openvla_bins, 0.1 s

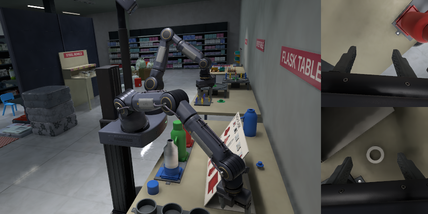R 281 393 801, 21 87 44, 72 16 -67, 84. L 298 -66 1413, 6 95 31, -96 14 -25, 67. Base. Camera 690, -6 -95 -30

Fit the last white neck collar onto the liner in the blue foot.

128 129 128 128 128 128 137 128 128 128 128 128 128 156 128 128 128
